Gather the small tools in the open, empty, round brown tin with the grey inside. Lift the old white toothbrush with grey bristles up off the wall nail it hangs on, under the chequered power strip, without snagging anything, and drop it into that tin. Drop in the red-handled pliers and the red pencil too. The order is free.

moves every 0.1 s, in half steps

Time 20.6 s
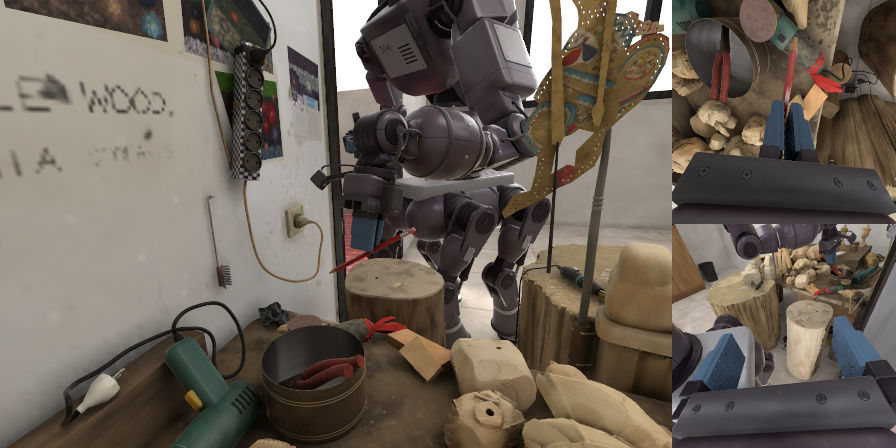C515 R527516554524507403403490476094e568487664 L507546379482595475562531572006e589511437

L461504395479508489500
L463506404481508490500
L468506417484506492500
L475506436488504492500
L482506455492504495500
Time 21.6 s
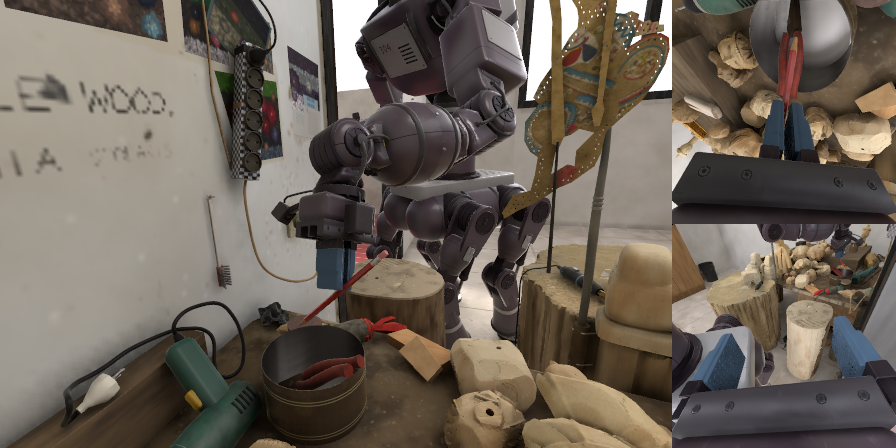C515 R527516554524507403403490476094e567487664 L497547351490590458570536561006e570501423

L496522502
L495546504
L491562506
L488564507
L488564507
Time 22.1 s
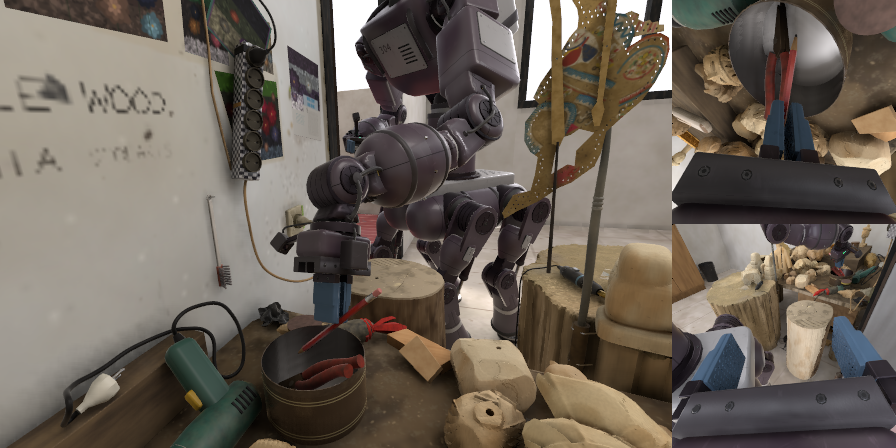C515 R527516554524507403403490476094e567487664 L494561352490590458570536561006e565502426

L491562506
L491548506
L494532506
L496514502
L500506500
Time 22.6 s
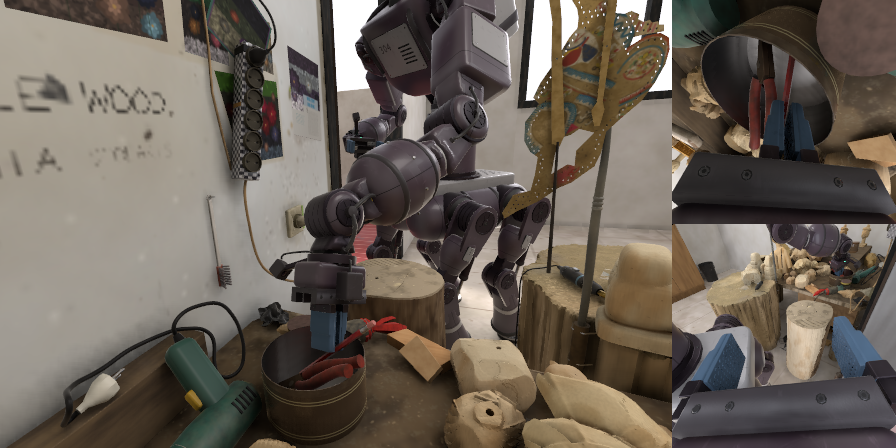C515 R527515554524507403403490476094e567487664 L493570353490590458570536561006e559502428

hold
hold
L500498500501500498522
hold
L500500500500500500500
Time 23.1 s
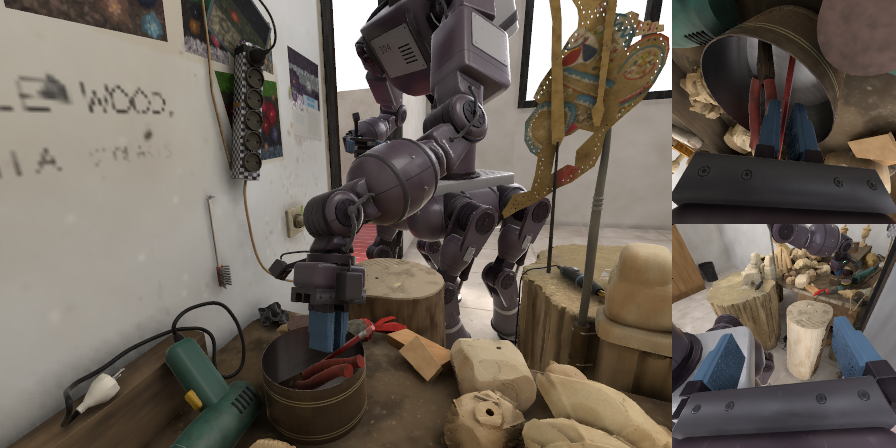C515 R527516554524507403403490476094e567487664 L493570353490590458570536561018e559501427

hold
hold
hold
hold
hold
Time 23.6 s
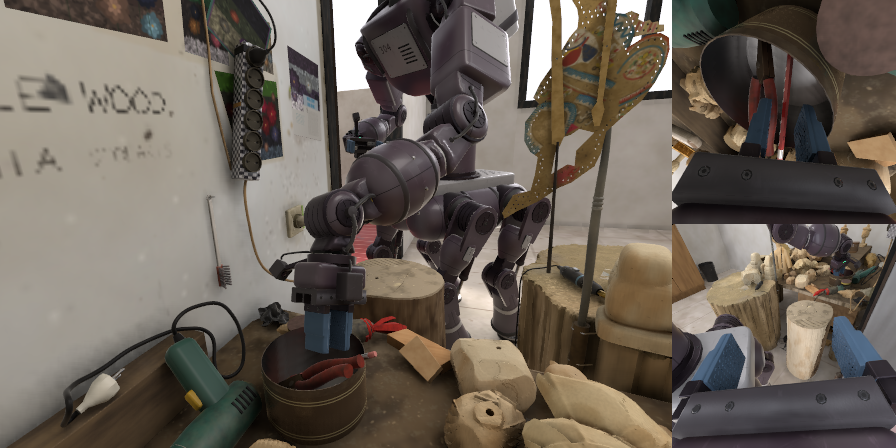C515 R527516554524507403403490476094e567487664 L493570353490590458570536561028e559501427

L497476505504500505500
L491450513511500509500e535504494
L487424520516498515500
L482414527520498520500
L478426531525498524500
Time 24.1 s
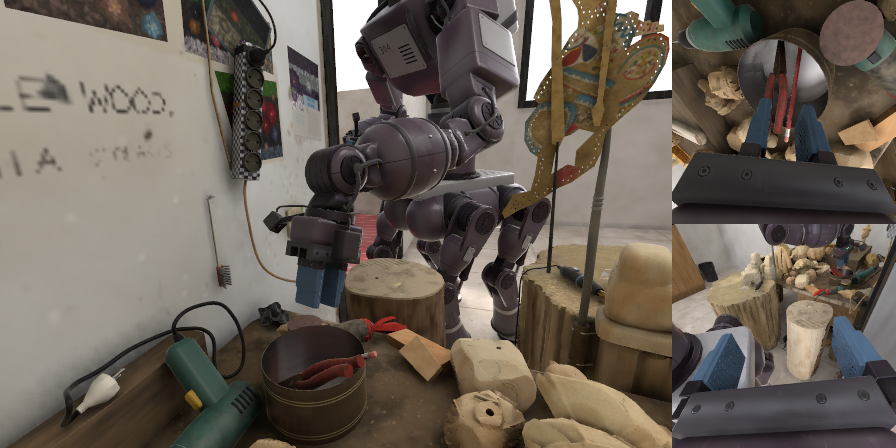C515 R527515554524507403403490476094e567487664 L490554358478593470565536567028e567503427

L473446530528498526500
L470464528528496526500
L471470526528496526500
L471474526527498528500
L470476528527498528500
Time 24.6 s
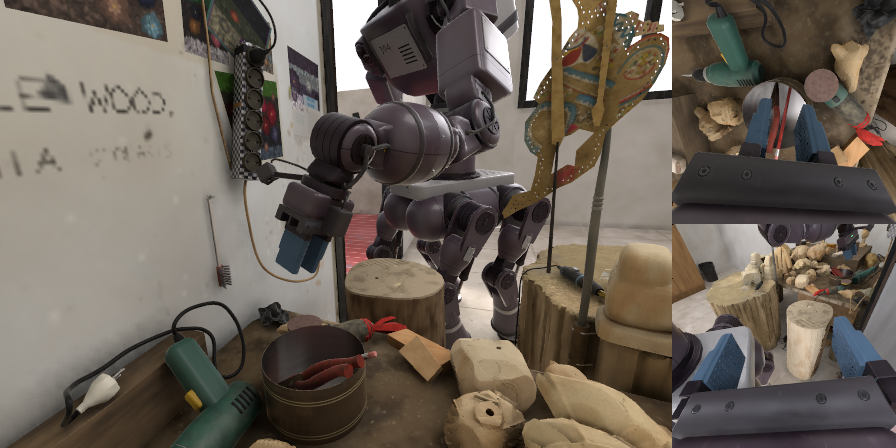C515 R527516554524507403403490476094e567487664 L482544366456590495555531578028e566504428

L470476528528496526500
L470474528528496526500
L470474528528498526500
L470474528526498526500
L470472528526496526500
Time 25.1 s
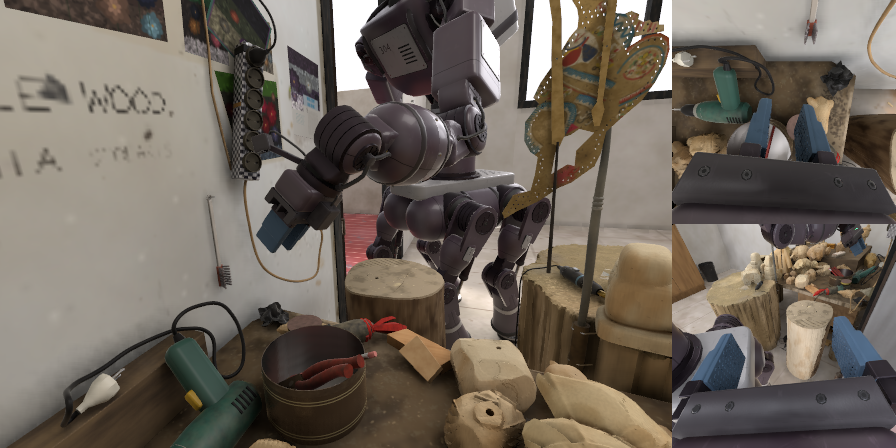C515 R527516554524507403403490476094e567487664 L474537374436575515546522586028e561505432

L470474531528496526500
L467472529528498526500
L466472530527498528500
L469472530526496526500
L469474530527498525500
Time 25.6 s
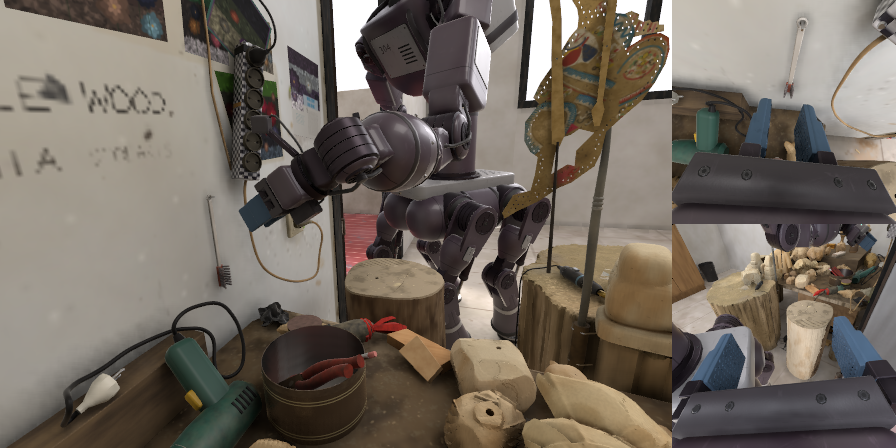C515 R527516554524507403403490476094e567487664 L466530381421554529540510591028e556507437

L472474525523498523500
L477480521521498519500
L485484516515498514500
L488490511511498509500
L494496506
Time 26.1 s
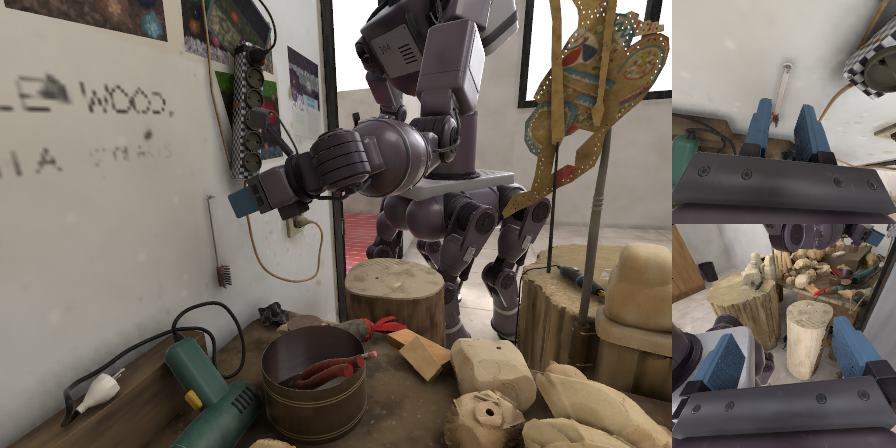C515 R527516554524507403403490476094e567487664 L460525387413534535537500593028e551508441

hold
hold
L491516503
L477532509
L465546513
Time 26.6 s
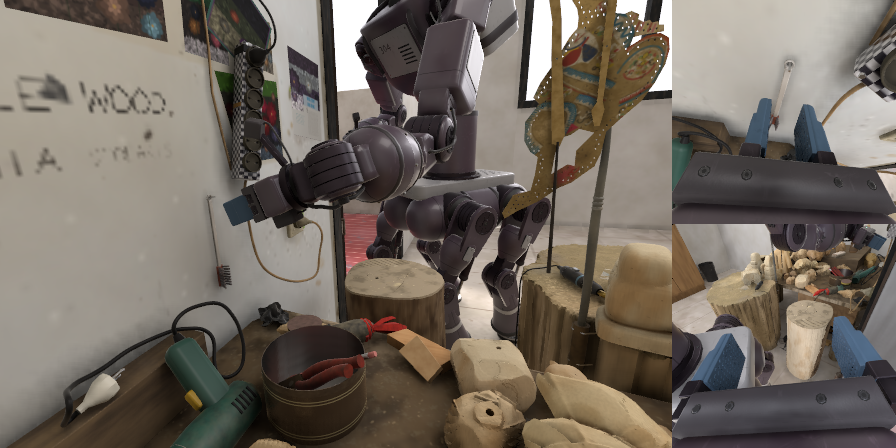C515 R527516554524507403403490476094e567487664 L458528387413534535537500593028e550508442

L460550514
L461542515
L467528514
L475512510
L481504507
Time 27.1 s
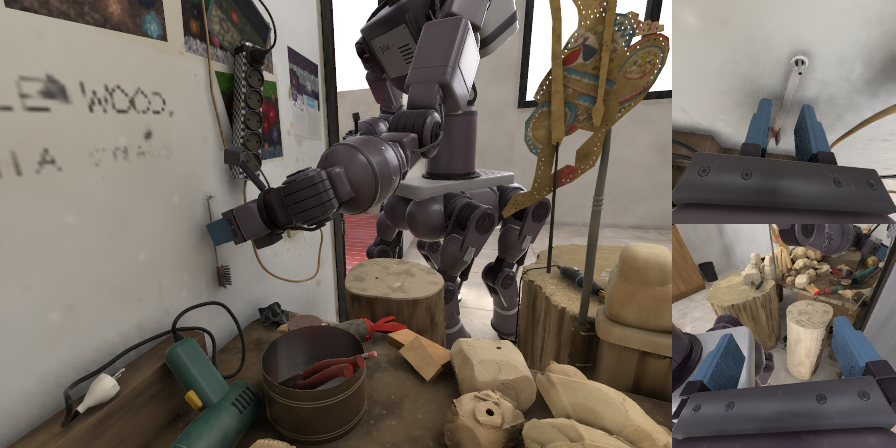C515 R527516554524507403403490476094e567487664 L448537391413534535538500593028e542504441

L491502503500500500500
L496500502
hold
hold
L501500498500500500472
hold
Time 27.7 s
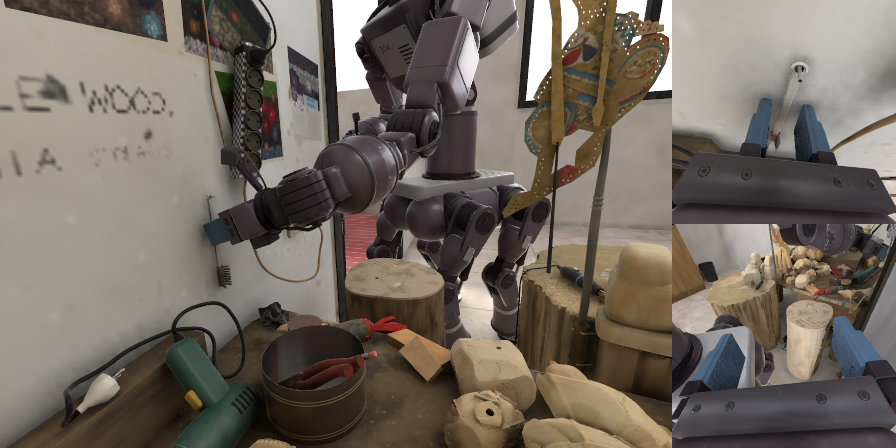C515 R527516554524507403403490476094e567487664 L447537392413534535538500593028e541504441

L500500500
hold
hold
hold
L501500498
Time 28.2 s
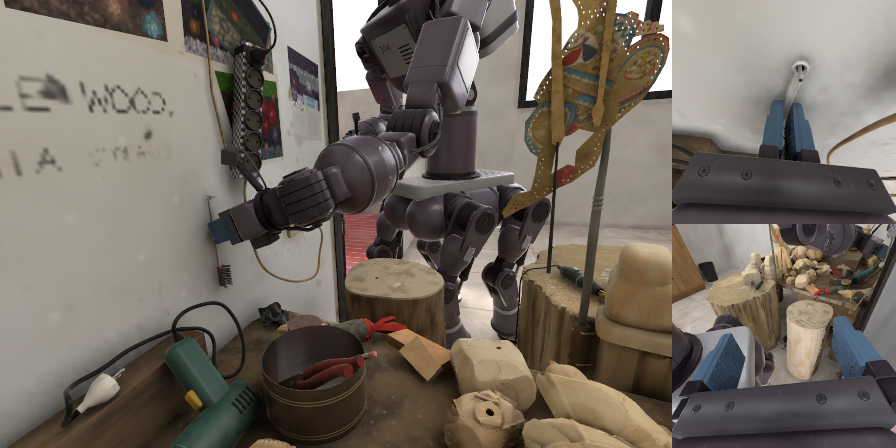C515 R527516554524507403403490476094e567487664 L447537392413534535538500593007e541504441

L508498496
L516496494
L525496490
L533494486
L549488477498496496500
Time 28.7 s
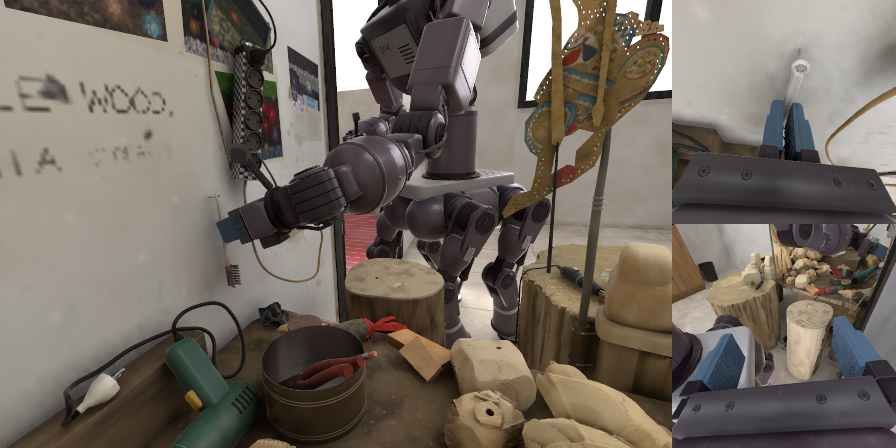C515 R527516554524507403403490476094e567487664 L452536389413534535537500593007e545505441

L560486470497490491500
L550496471495482485500
L532504473493476481500
L521508475491474477500
L521510475492474476500
